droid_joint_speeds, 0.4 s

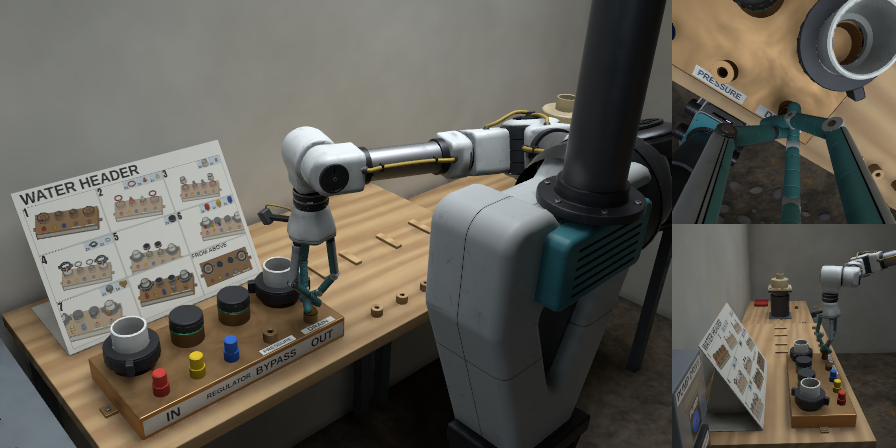R joints 69 41 -81 115 73 -93 158, 512 -129 80, -1 -1 -100, 8 -100 1, 27, tips 0 13 193, -8 -19 189, 25 -2 188. Torso joints 414. Base. Camera -284 510 787, 67 -58 -47, -65 -76 1

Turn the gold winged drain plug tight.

[0.02, 0.00, 0.02, 0.02, 0.03, -0.03, 0.01, 0.94, 0.000, -0.010, -0.001, 0.011, -0.007, 0.000, -0.008, 0.011, 0.000, 0.000, 0.000, 0.000, 0.000]
